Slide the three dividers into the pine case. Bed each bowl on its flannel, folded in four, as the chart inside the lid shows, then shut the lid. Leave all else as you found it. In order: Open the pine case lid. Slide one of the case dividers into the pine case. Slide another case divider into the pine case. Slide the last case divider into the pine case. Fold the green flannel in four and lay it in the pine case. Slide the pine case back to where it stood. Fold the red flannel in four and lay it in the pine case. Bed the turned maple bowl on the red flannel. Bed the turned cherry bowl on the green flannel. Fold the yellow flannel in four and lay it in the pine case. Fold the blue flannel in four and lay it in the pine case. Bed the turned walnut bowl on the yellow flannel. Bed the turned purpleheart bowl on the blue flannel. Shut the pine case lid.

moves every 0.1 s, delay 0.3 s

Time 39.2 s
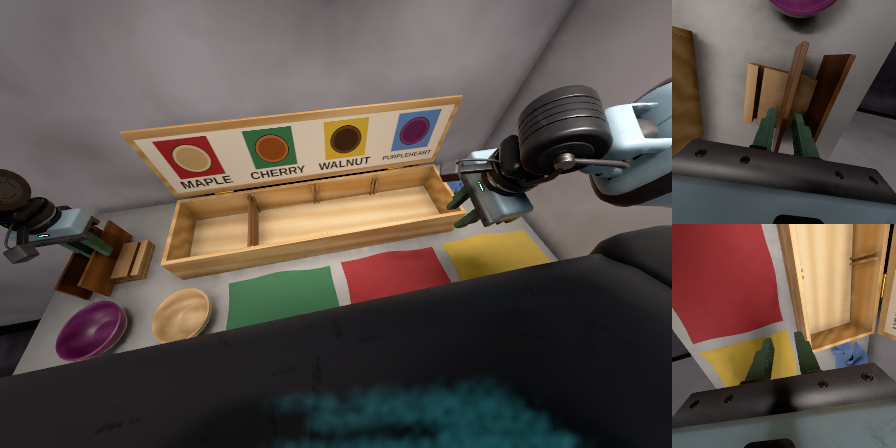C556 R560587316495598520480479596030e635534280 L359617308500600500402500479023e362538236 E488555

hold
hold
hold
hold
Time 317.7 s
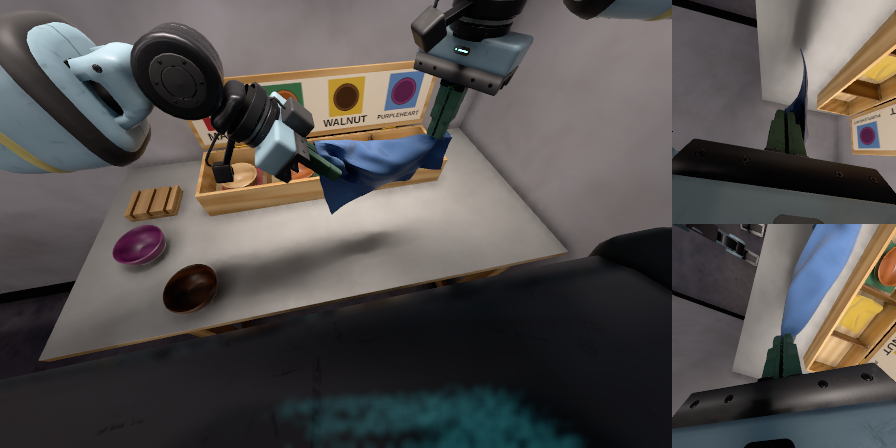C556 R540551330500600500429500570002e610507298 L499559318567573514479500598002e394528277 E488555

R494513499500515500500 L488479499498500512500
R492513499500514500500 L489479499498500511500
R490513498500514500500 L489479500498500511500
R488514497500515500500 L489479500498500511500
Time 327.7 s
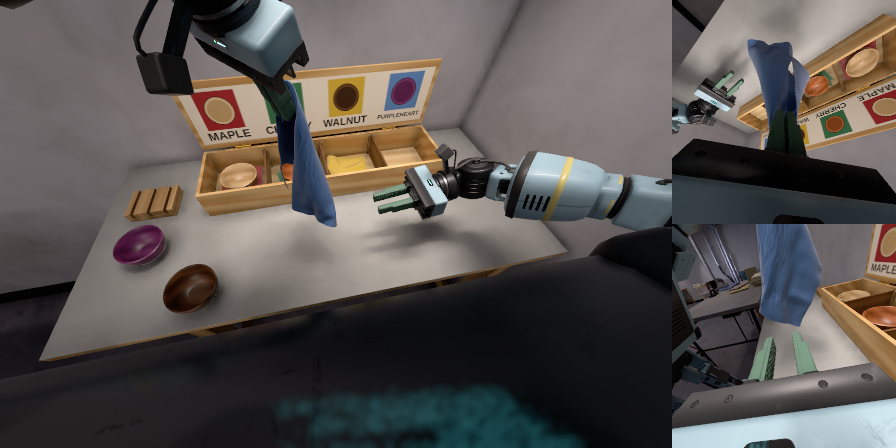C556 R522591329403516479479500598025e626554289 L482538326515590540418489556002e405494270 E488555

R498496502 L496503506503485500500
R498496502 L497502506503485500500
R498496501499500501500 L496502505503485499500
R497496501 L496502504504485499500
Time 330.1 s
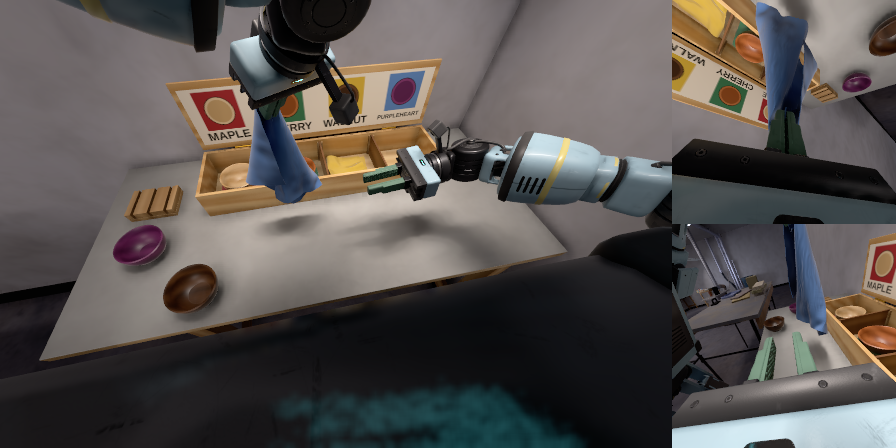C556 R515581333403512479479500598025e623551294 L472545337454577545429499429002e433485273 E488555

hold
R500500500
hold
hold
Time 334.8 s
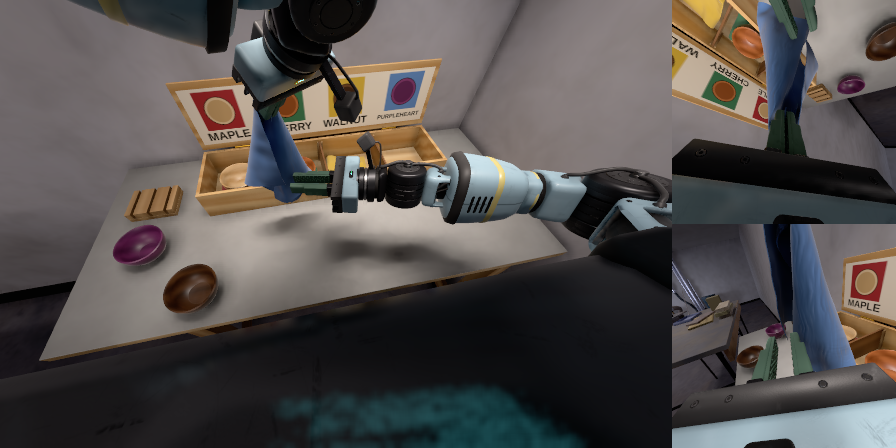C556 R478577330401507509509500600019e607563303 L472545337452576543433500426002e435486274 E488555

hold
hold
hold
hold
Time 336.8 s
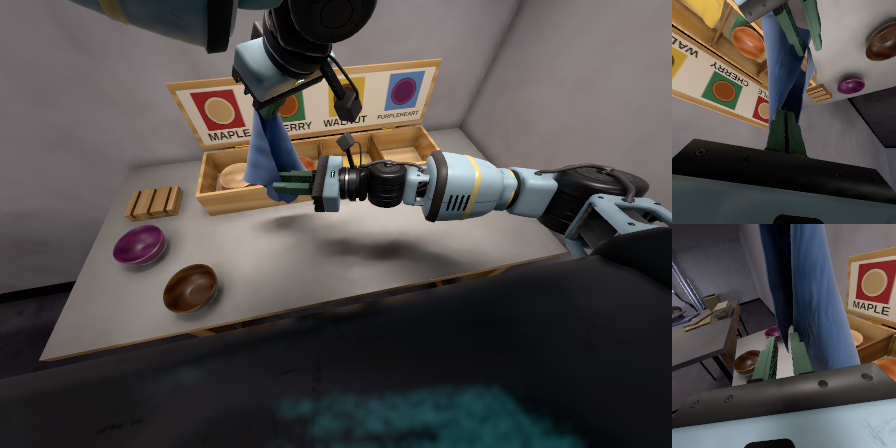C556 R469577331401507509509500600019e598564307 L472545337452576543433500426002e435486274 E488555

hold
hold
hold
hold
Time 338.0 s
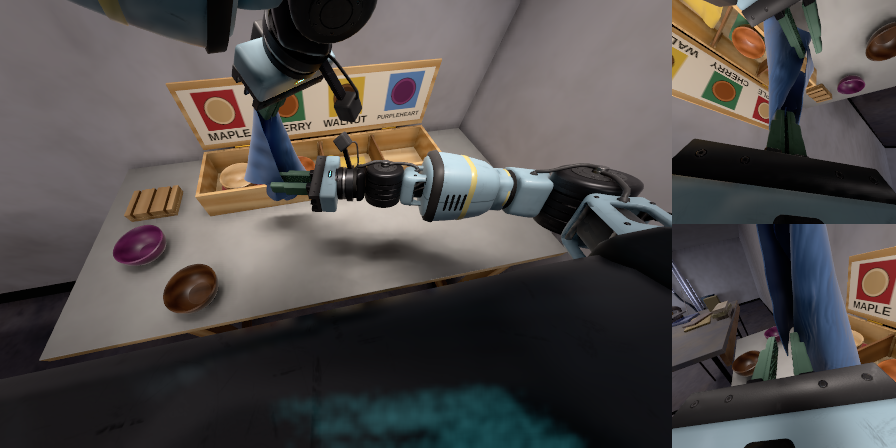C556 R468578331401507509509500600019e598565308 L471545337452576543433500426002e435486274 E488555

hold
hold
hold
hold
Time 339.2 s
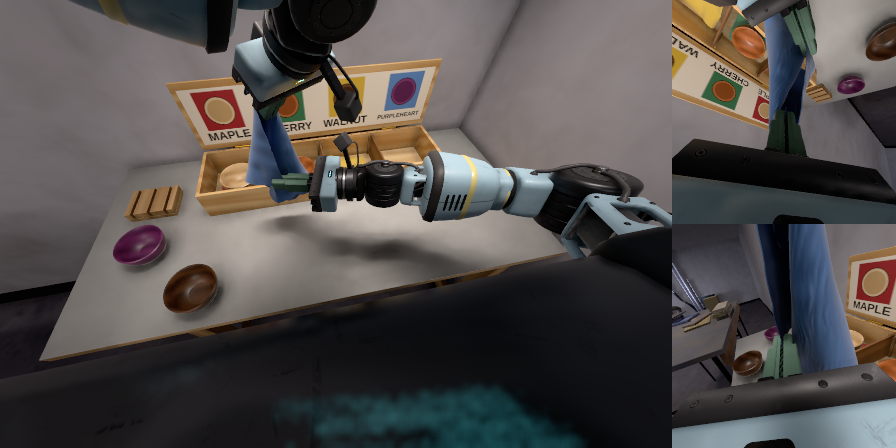C556 R468578331401507509509500600002e598565308 L472545337452576543433500426002e435486274 E488555

hold
hold
hold
hold
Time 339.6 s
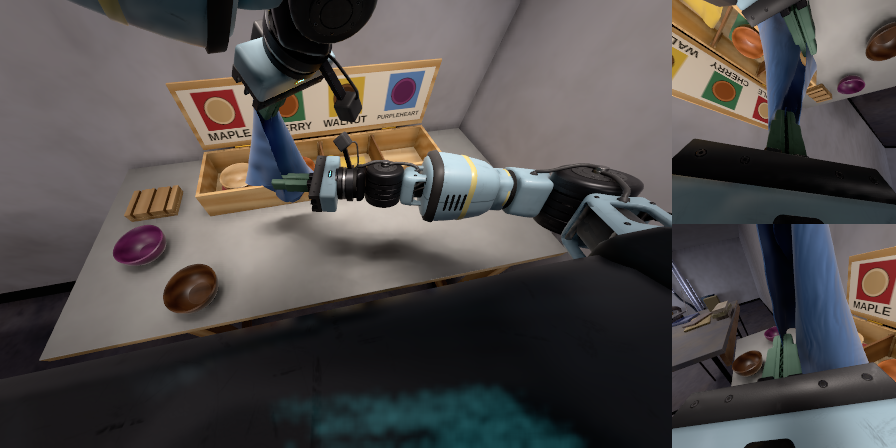C556 R468578331401507509509500600002e598565308 L472545337452576543433500426002e435486274 E488555

hold
hold
hold
hold
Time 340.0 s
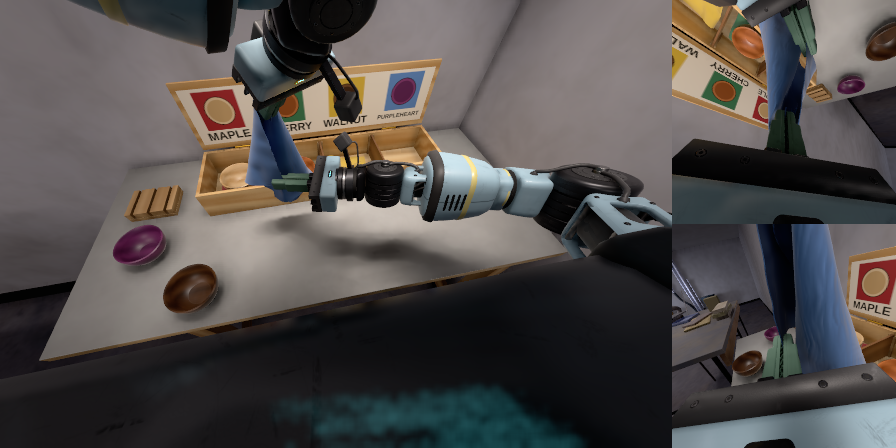C556 R468578331401507509509500600002e598565308 L472545337452576543433500426002e435486274 E488555

hold
hold
hold
R502498499500499498500 L498500500499503500500
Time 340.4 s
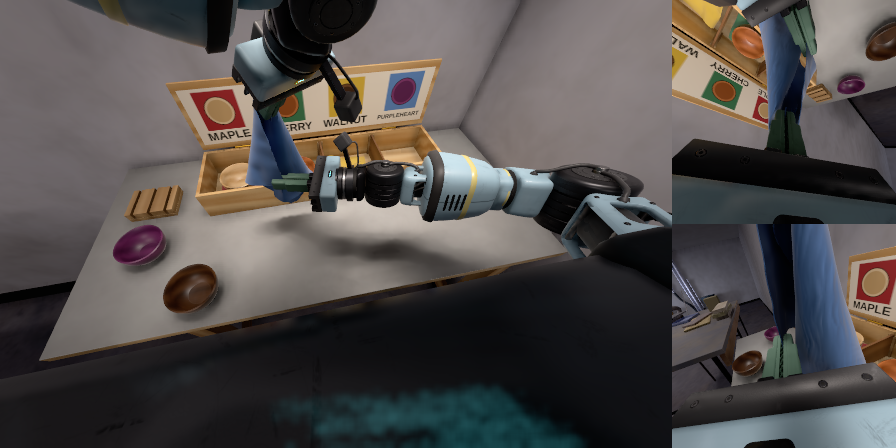C556 R468578331401507509509500600002e598565308 L472545337452576543433500426002e435486274 E488555

R504496500500498496500 L495501499499507500500
R507493500499496493500 L492501498499512499500
R509492500499495491500 L490501498499515499500
R510491500500495490500 L489501498499517499500e470497490
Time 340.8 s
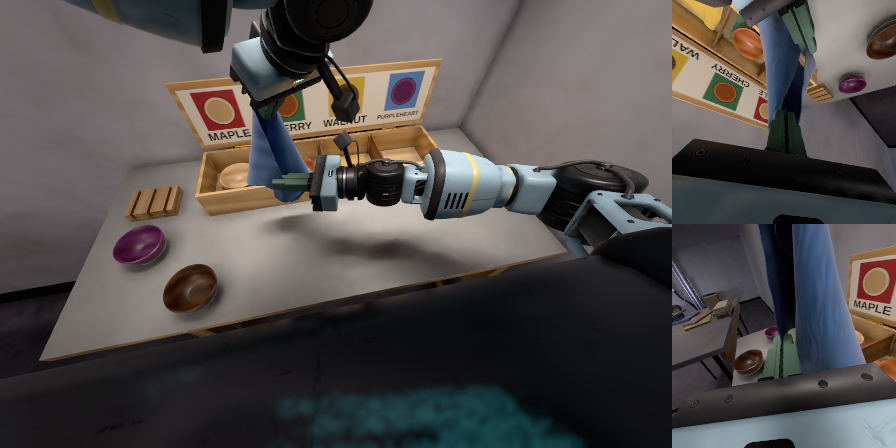C556 R469577330401509508508500600002e598563308 L471545337453577544431499428002e434486273 E488555

R509492500500495490500 L489502498499517499500
R509493500500496490500 L490501498498517499500
R509494501500497490500e494452500 L490501498498517499500
R508495500500496490500e493453498 L490502498499517499500
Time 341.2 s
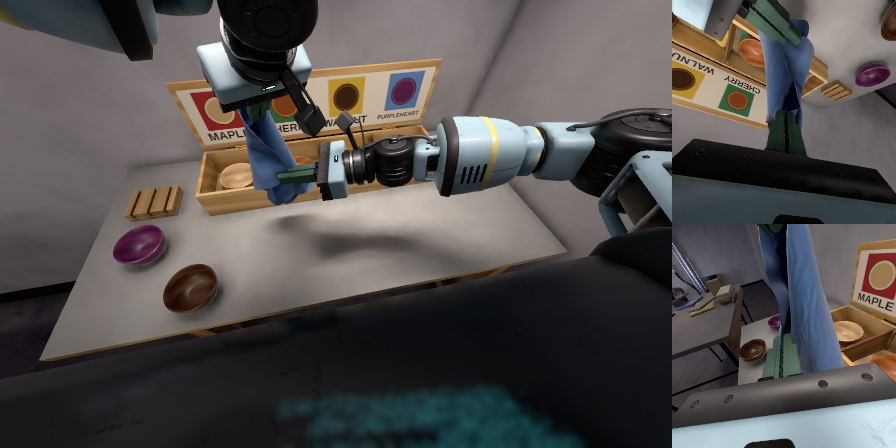C556 R473574330402522501501500600002e599545311 L467545336466578553416500446002e423485270 E488555

R508494500501496489500e490458497 L490502498499517499500
R509495500500496489500e490460495 L492503497498517499500
R509494501500497490500 L494502497498517500500
R509494501501497490500 L496503497497517500500
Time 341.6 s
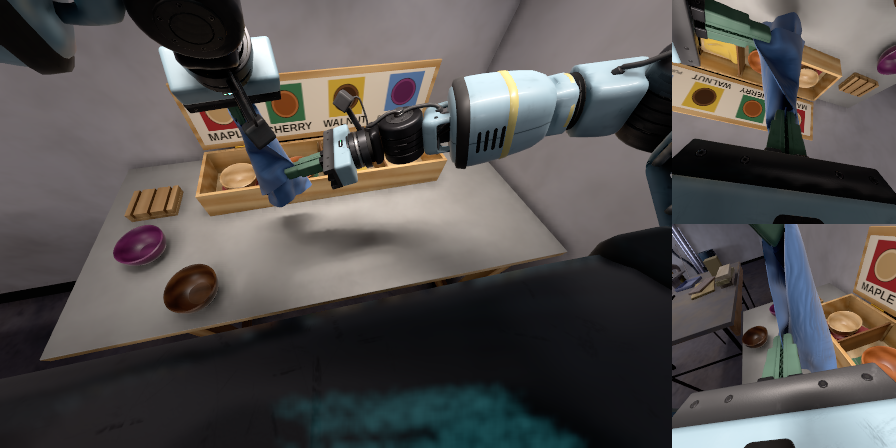C556 R477571331407536496495500600002e597526311 L462546336481579558405500470002e410486266 E488555

R509495500501496489500 L497503497497517500500
R508495500501497489500 L496503497498517500500e481508491
R508495501501497489500 L495503497498516500500e482508491
R509495501501498489500 L495502496498516501500
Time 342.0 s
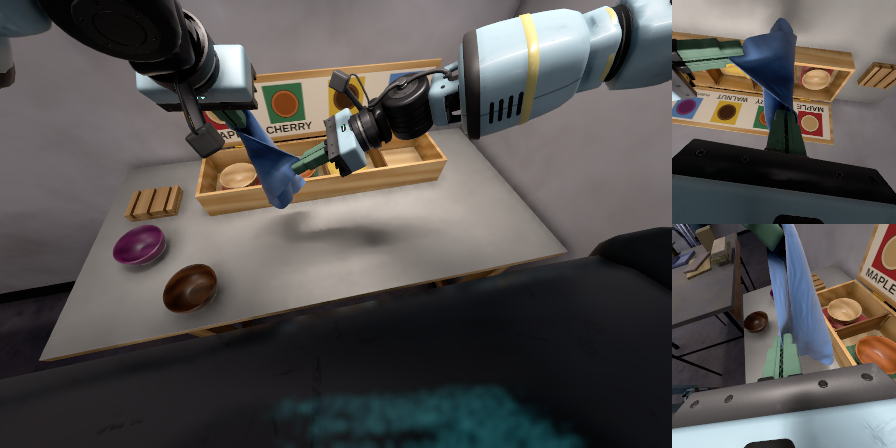C556 R481568331414550492491499600002e593509308 L460547334497581558400500495002e398491262 E488555

R509496501501498489500e489481492 L495503496498517501500
R510497501502498490500e493486493 L494502497497517501500
R510497501502498490500e493487493 L493502497497516501500
R510496501501498489500e493487493 L494502496498516502500
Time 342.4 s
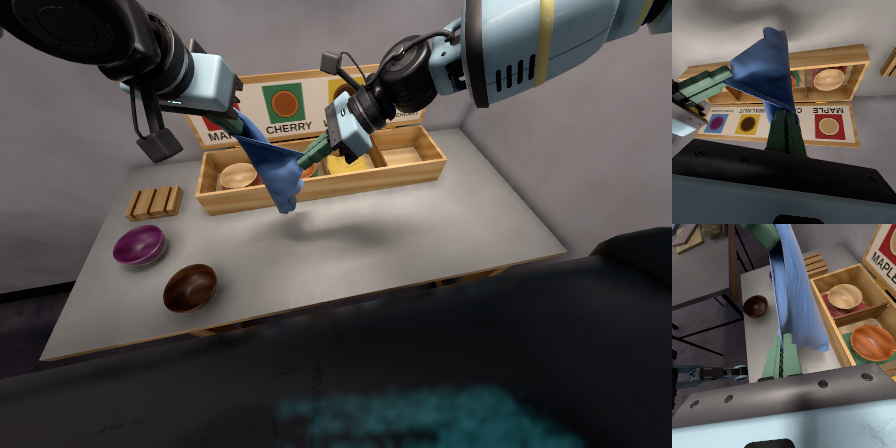C556 R484566331424564490487500599002e586496304 L459549333512583555402500521002e391495259 E488555

R510496501501497489500e493489494 L495503496498516502500
R511496502502497489500e494490494 L494502496498516502500
R512497502501498489500e495492495 L494504496497516503500
R512496501501498489500e496494496 L495503496498516504500
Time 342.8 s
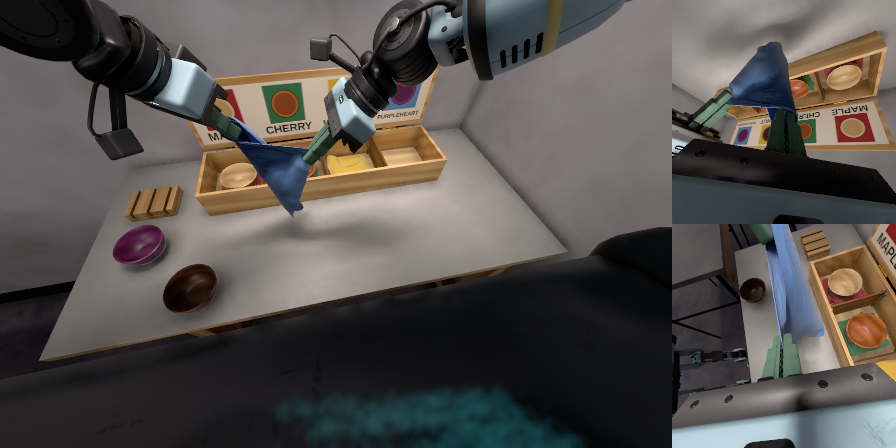C556 R487564331435575490484499599002e583490301 L458550331525584547411500546002e385501257 E488555

R512496502502498489500e496494496 L495503496498516504500
R512496502502498488500e495495497 L494504496497516505500
R513496502502499488500e495495497 L492503496497516505500
R513497503502500488500e495496498 L492504495498517505500
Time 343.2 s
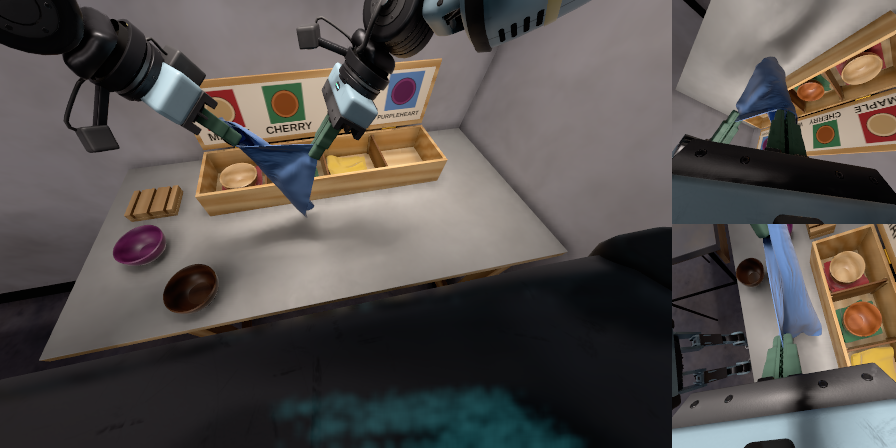C556 R490561331447584490480499598002e579486299 L458552329535586538426501567002e382506257 E488555

R513496503502500488500e495497498 L491504495498517506500
R514496503502500488500e495498499 L490505495497516506500
R514497503502500487500e495499500 L490506494497516506500
R514496504502500487500e495498499 L490505494497516508500
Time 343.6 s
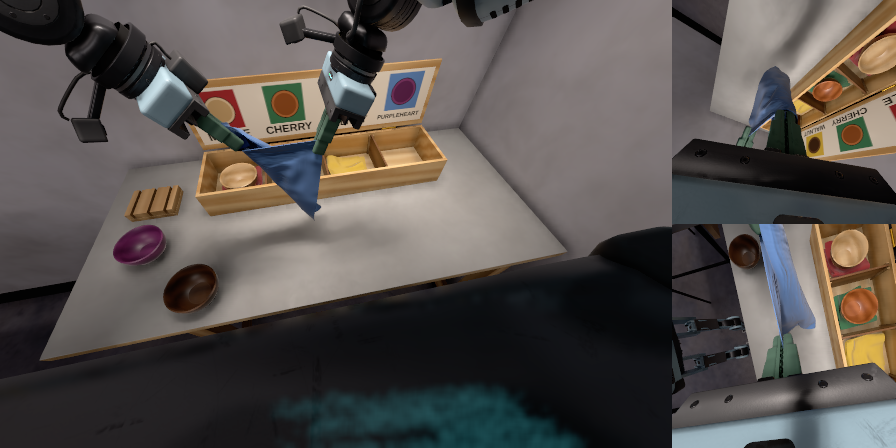C556 R492559332461592493479499598002e576484298 L459553327542587527446500584002e381510260 E488555

R515496504502500487500e494499500 L489505494497515509500
R515497505502500489500e496500500 L488505495498513508500
R514498505502501491500e498500500 L488505495498509508500
R513500504501501493500 L487505496497505507500
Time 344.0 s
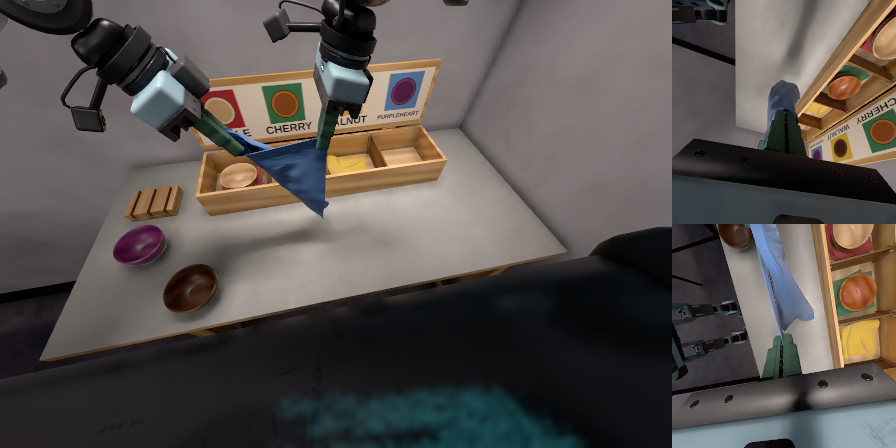C556 R494557332475597495479500598002e572483298 L460554325544589515468500595002e383513262 E488555

hold
hold
R512500505
hold
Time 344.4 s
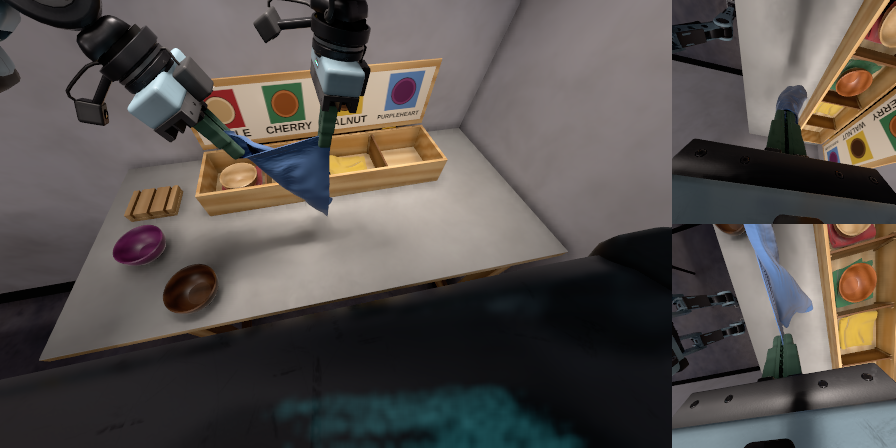C556 R494556332482598497479500598002e570483298 L460555324543590510479499598002e384514264 E488555

hold
hold
hold
hold
hold
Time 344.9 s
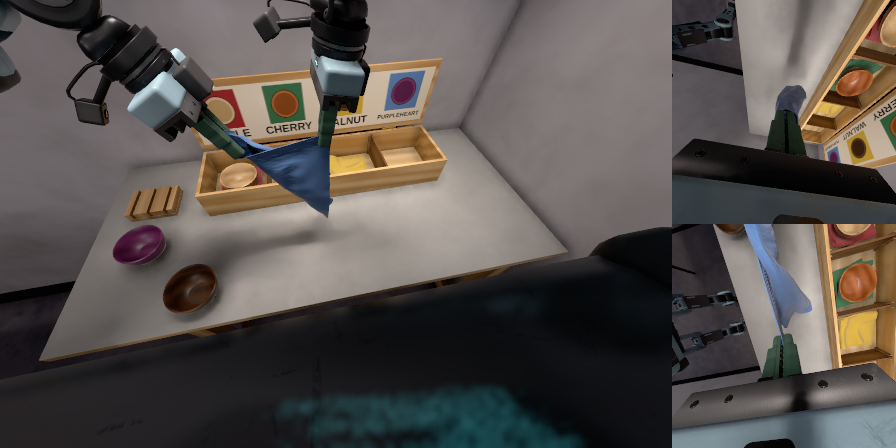C556 R494556332482598496479500598002e570483298 L460555324544589510479499598002e384514264 E488555

hold
hold
hold
hold
R508500504 L493503499498500504500
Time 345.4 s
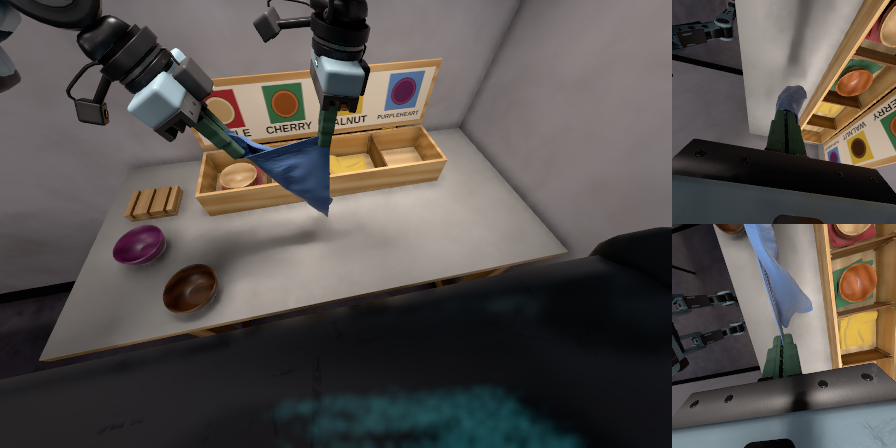C556 R494556332482598496479500598002e570483298 L460555324544589510479499598002e384514264 E488555

R503497502e499503503 L500503499499500500500
R498492500e498504504 L506503499500500495500
R493488497500500498500e496504504 L511502499501500491500
R490485495501499497500e494504504 L513502498502500488500
R490484494501499496500e492504504 L512502497502499486500
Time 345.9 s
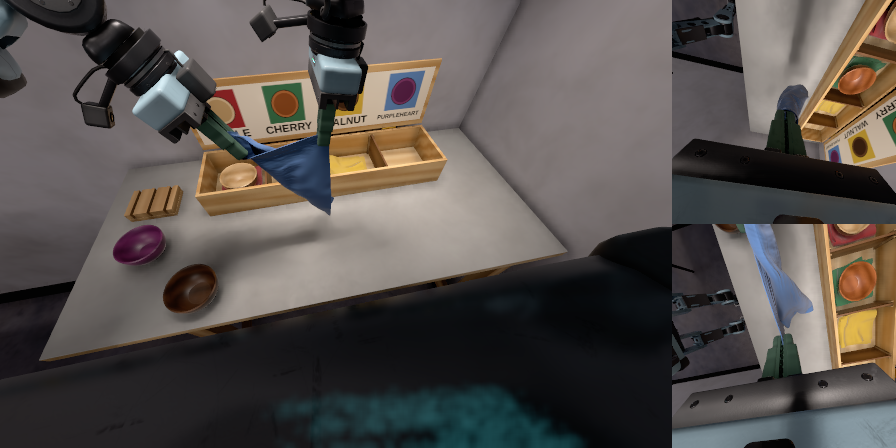C556 R494555332485599497480500598002e569484298 L462555325546588510479500598002e384515264 E488555

R492483495501500496500e491502502 L509502497502499485500
R494482495500500496500 L507502498503500486500
R495480495501500495500 L506501498503500486500
R496479495501500494500 L505500497503500486500
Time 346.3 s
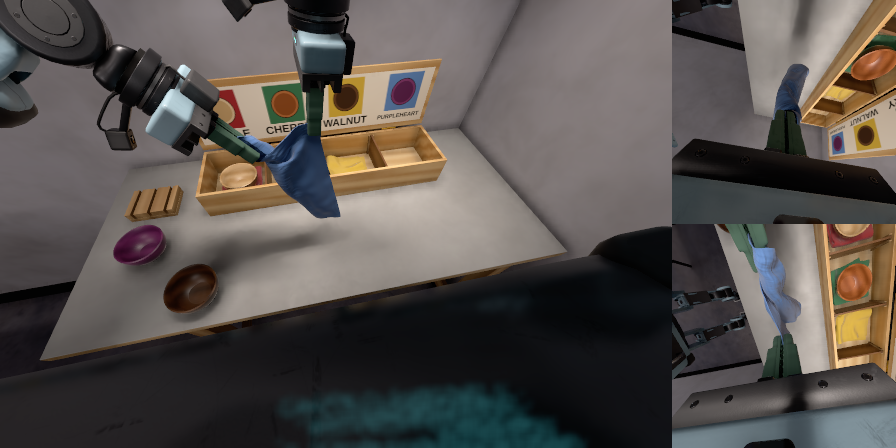C556 R490548330490599498479500598002e567485300 L467557324562578513479500598002e380520263 E488555

R497483496501500495500 L503501498502500488500
R498489497501500497500 L502501499501500492500
R499494499500500498500 L502501500500500496500
hold
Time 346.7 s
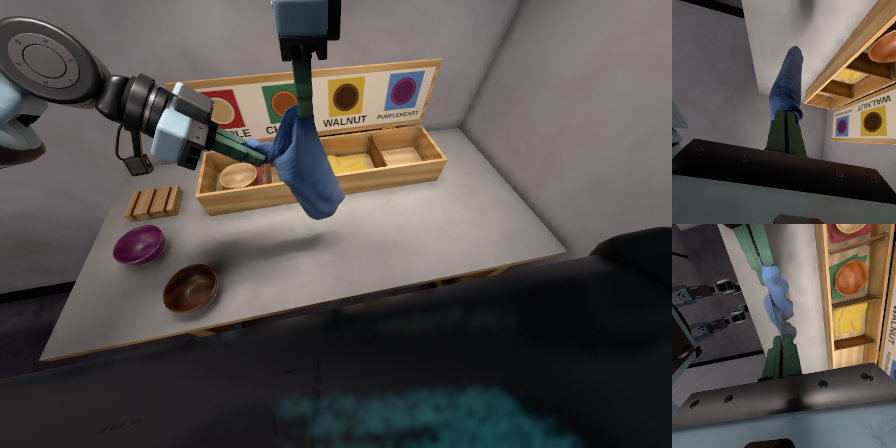C556 R488540328498600499479500598002e561483298 L469557323576562517479500598002e375529259 E488555

L500501500
hold
hold
hold
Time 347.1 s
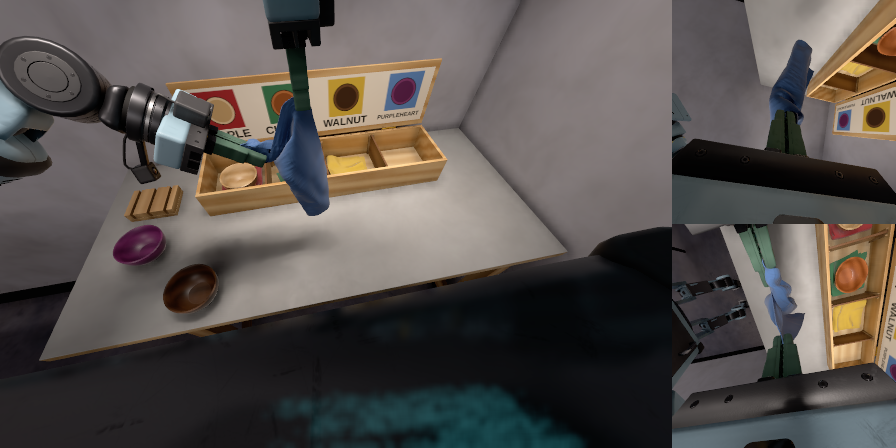C556 R488538327500600500479500598002e559482297 L470557323580558517478500598002e374533258 E488555

hold
hold
hold
hold
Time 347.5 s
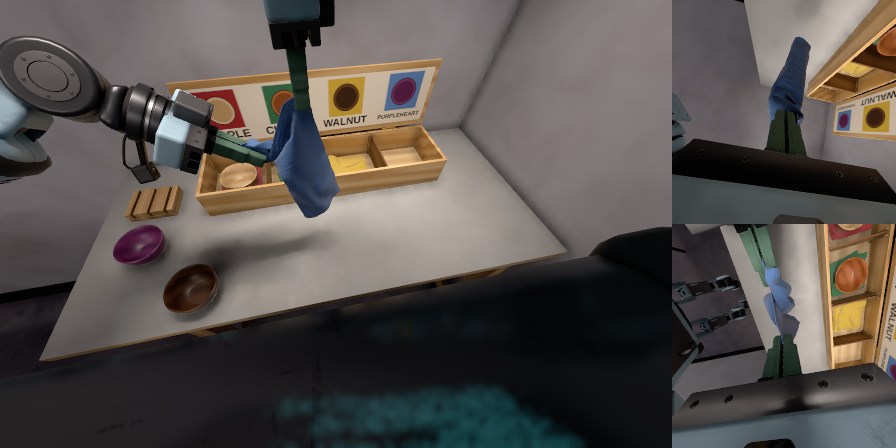C556 R488538327500600500479500598002e559482297 L470557323580558517478500598002e374533258 E488555

hold
hold
hold
L499501499500501500512
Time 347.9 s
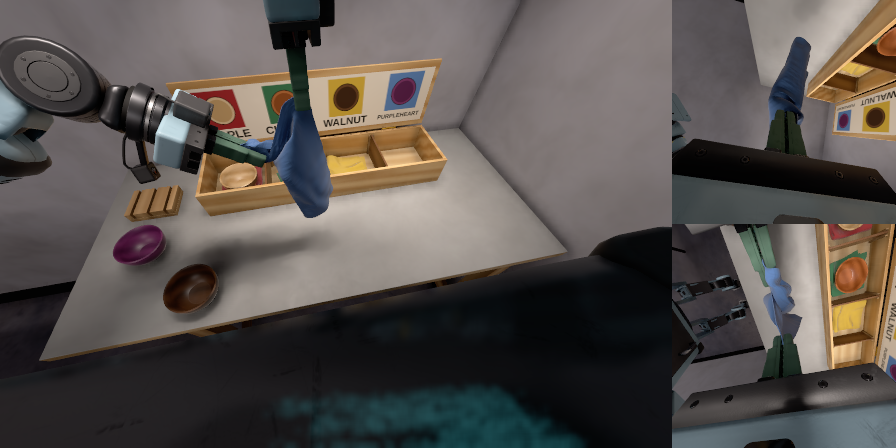C556 R488538327500600500479500598002e559482297 L470557323580558517478500598002e374533258 E488555

L498501499
L491498498501500498500
L483497497501500495500e489505485
L474500494502500491500
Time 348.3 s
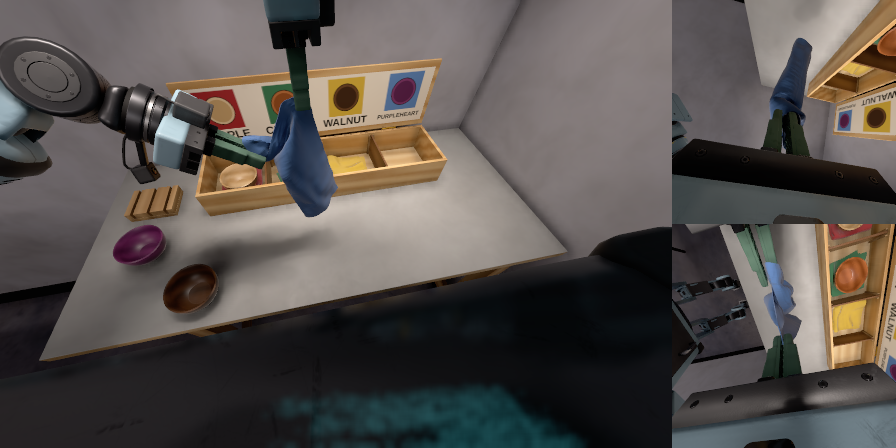C556 R488538327500600500479500598002e559482297 L469557323580558517479500598014e374533258 E488555

L468504492502500489504
L467511491502500487500
L469516492503500487503
L473522493503500487500
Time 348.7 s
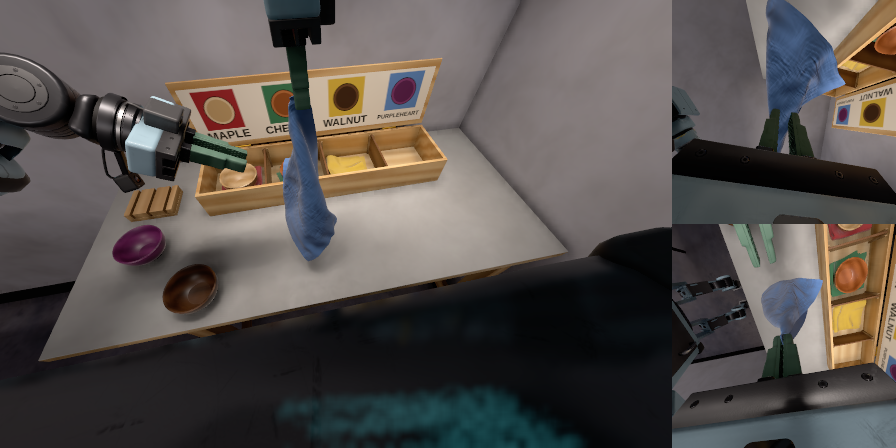C556 R488537327500600500479500598002e559482296 L461557320585549518479500598018e369536251 E488555

L480526493502500488500
L486532494502500489500
L489534496502500490503e503532487
L493529497501500492500e505532490
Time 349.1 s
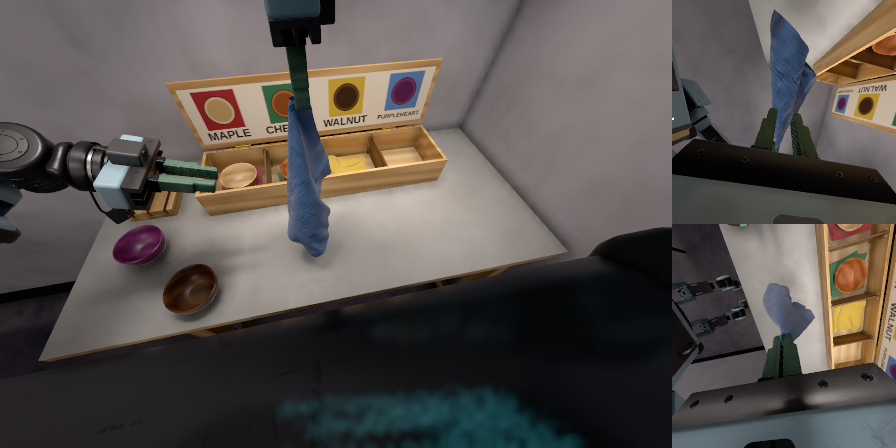C556 R488537327500600500479500598002e559482296 L448565317593532520479500598021e364548238 E488555

L496521498501500494500e505524493
L498512499e503513497
hold
hold
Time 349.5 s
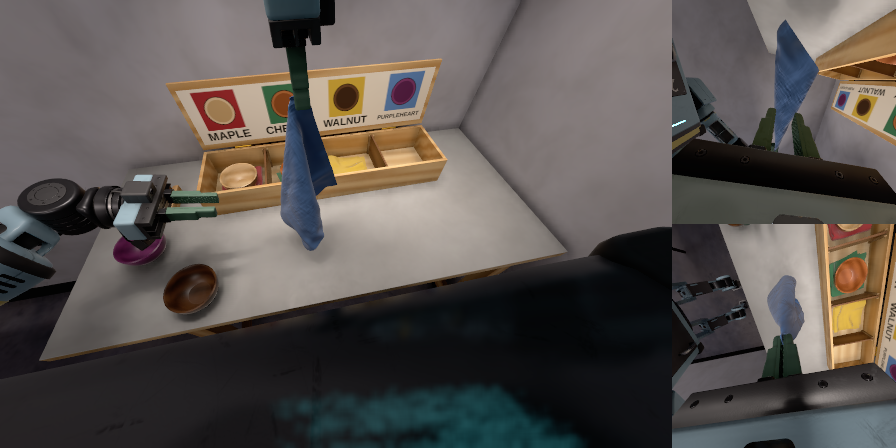C556 R488538327500600500479500598002e559482297 L444578315596518521479500598024e365561232 E488555

hold
hold
hold
hold
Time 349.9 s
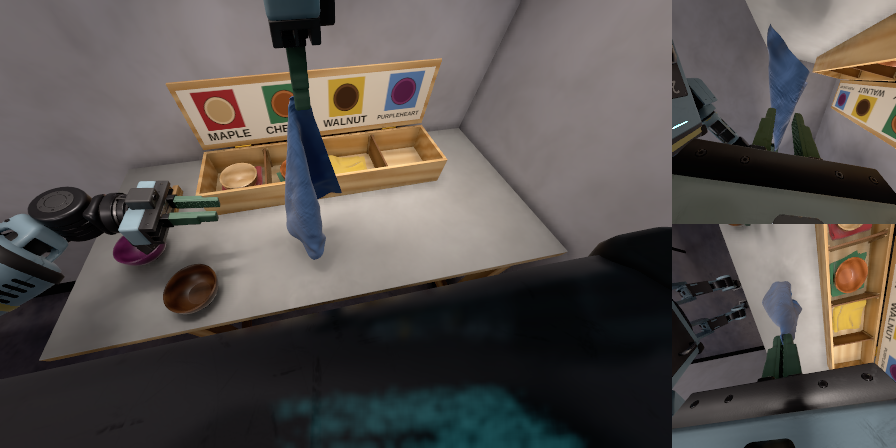C556 R488538327500600500479500598002e559482297 L443580315596517521479500598024e365564231 E488555

hold
hold
hold
hold
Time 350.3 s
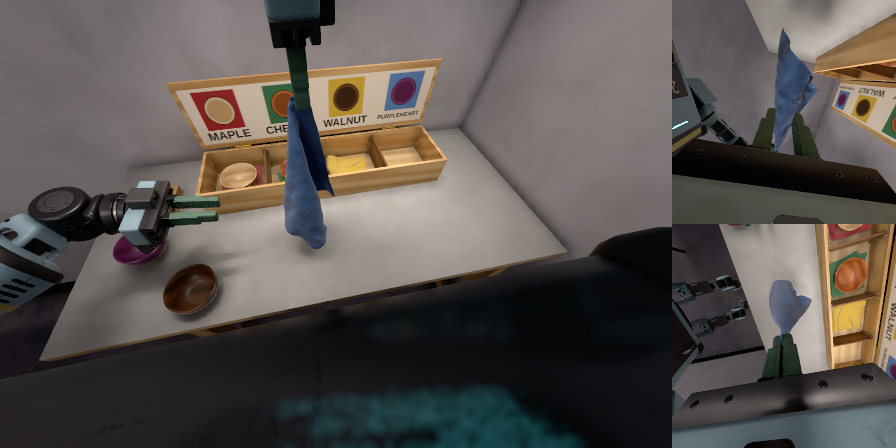C556 R488538327500600500479500598002e559482297 L443580315596517521479500598024e365564231 E488555

hold
hold
hold
hold
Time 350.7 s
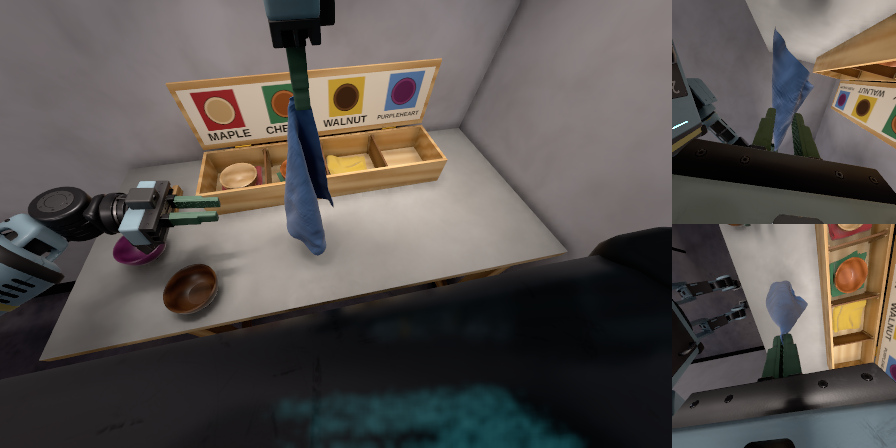C556 R488538327500600500479500598002e559482297 L443580315596517521479500598024e365564231 E488555

hold
hold
hold
hold
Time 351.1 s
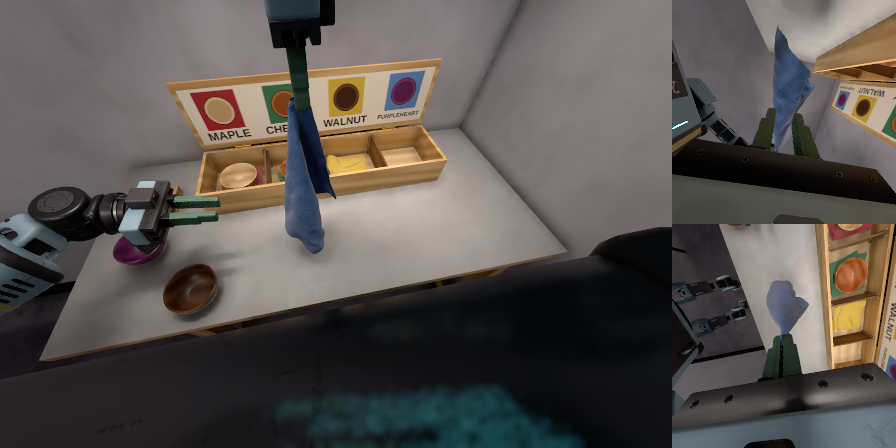C556 R488538327500600500479500598002e559482297 L443580315596517521479500598024e365564231 E488555

hold
hold
hold
hold
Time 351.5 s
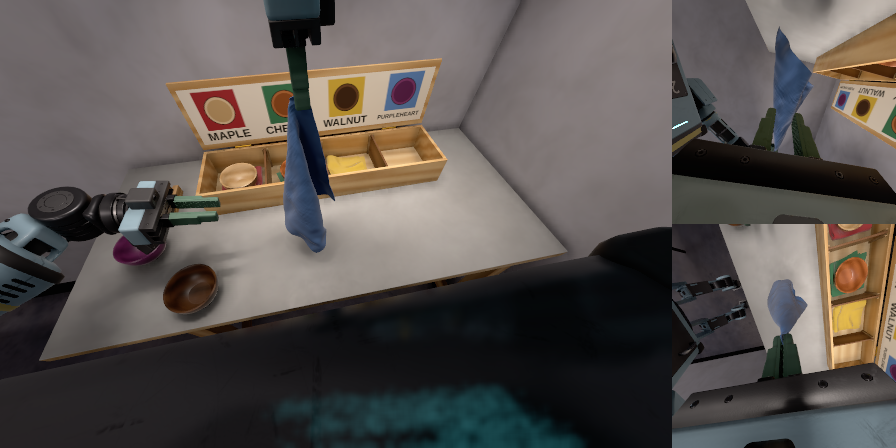C556 R488538327500600500479500598002e559482297 L443580315596517521479500598024e365564231 E488555

hold
hold
hold
hold
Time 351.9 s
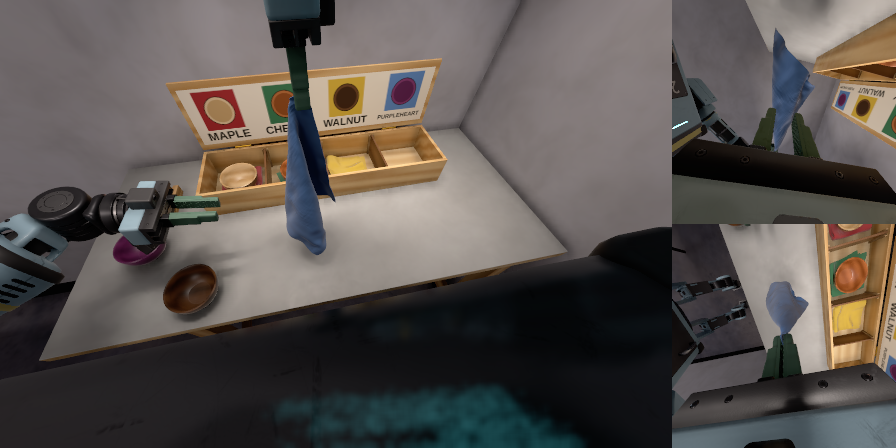C556 R488538327500600500479500598002e559482297 L443580315596517521479500598024e365564231 E488555

hold
hold
hold
hold
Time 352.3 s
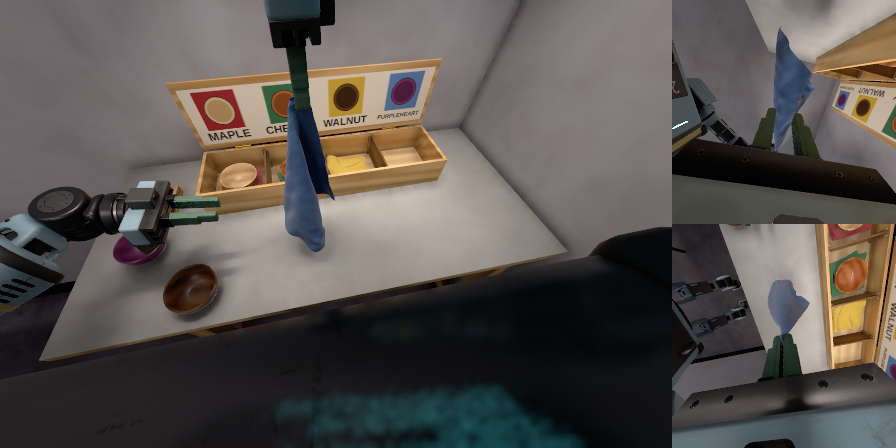C556 R488538327500600500479500598002e559482297 L443580315596517521479500598024e365564231 E488555

hold
hold
hold
hold
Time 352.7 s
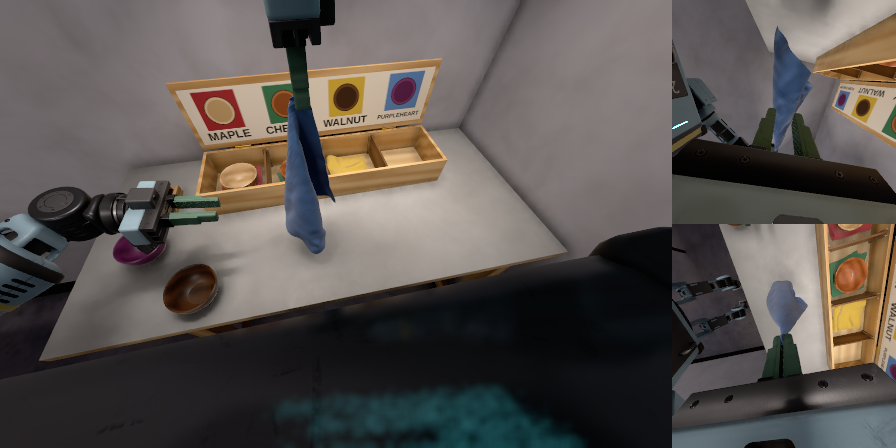C556 R488538327500600500479500598002e559482297 L443580315596517521479500598024e365564231 E488555

hold
hold
hold
hold
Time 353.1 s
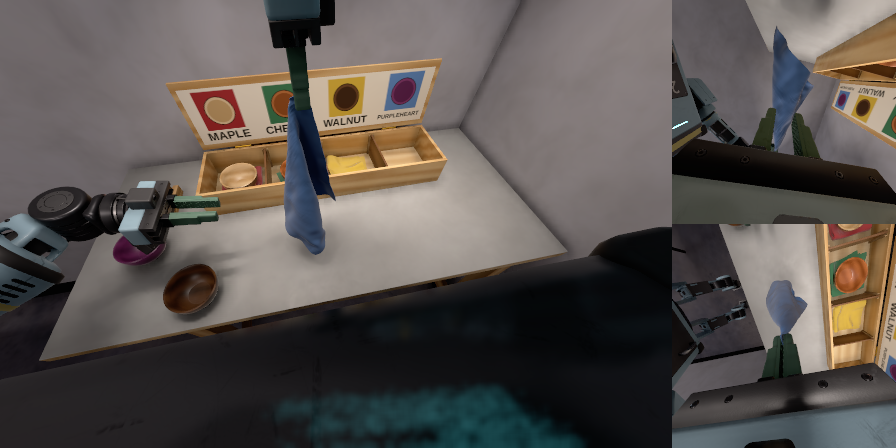C556 R488538327500600500479500598002e559482297 L443580315596517521479500598024e365564231 E488555

hold
hold
hold
hold
hold
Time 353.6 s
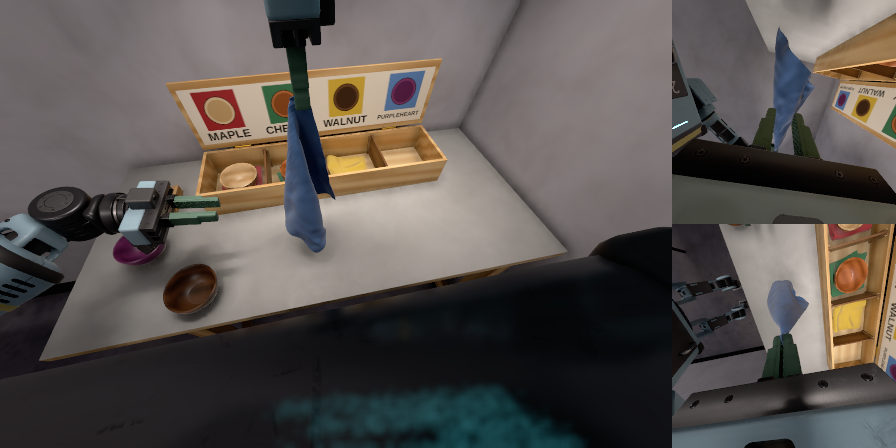C556 R488538327500600500479500598002e559482297 L443580315596517521479500598024e365564231 E488555

hold
hold
hold
R502500501500503500500 L503501500
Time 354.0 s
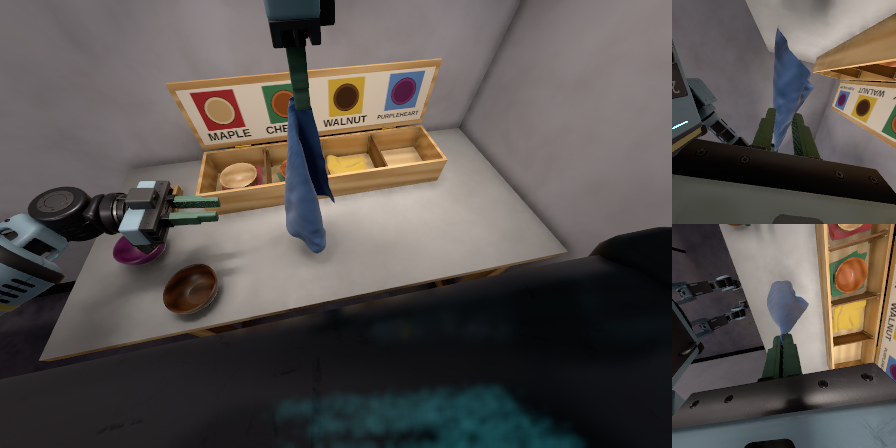C556 R488538327500600500479500598002e559482297 L443580315596517521479500598024e365564231 E488555

R504500502500508500500e504502502 L506501501
R506499503500512499500e505504504 L509502501e504509502
R508499504500515499500 L511502501500500499500e505512502
R508499505500517499500 L511502502e505510503
R507500504500517499500e504502502 L511502502e505509504
